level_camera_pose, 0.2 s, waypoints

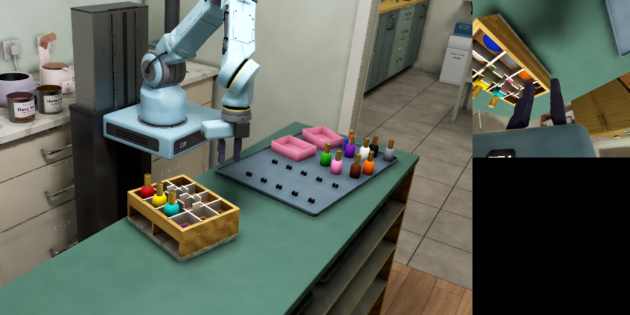R 32 489 1094, 3 100 -7, 92 0 39, 26. Base. Camera 1524, 3 41 91, 100 -7 0
R508622523503600493592500539026 B500500500

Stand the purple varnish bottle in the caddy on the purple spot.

R517623533504600494587500549026
